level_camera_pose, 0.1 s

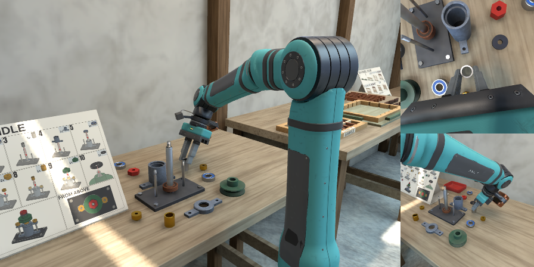R -51 436 1063, -34 89 -31, -67 0 74, 27. Base. Camera 489, 0 31 95, 100 0 0
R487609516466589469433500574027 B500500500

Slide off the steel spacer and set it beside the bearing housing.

R487613516466589469433500575000
